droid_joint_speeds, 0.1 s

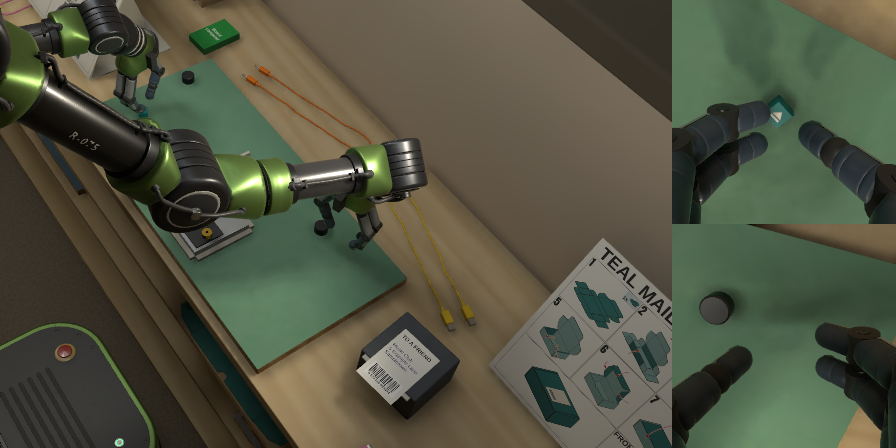R joints 13 28 52 34 -101 59, 587 -274 92, 0 0 -100, 32 -95 0, 40, tips 0 -29 146, 12 28 147, -12 28 147. L joints -6 -10 95 -21 -50 -146, 461 209 61, 0 0 -100, 95 32 0, 18, tips 0 18 146, 12 -17 146, -12 -18 147. Torso joints 804. Base. Camera -6 -851 1215, 42 42 -80, 80 -60 10

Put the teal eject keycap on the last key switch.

[0.00, -0.01, 0.01, 0.00, 0.00, 0.00, 0.68, 0.000, 0.000, 0.000, 0.000, 0.000, 0.000, 0.000, 0.000, 0.000, -0.15, 0.05, -0.06, -0.51, -0.28, 0.90, 0.77, 0.000, 0.082, 0.000, 0.000, -0.074, -0.002, 0.000, -0.077, -0.002, 0.000, 0.000, 0.000, 0.00]
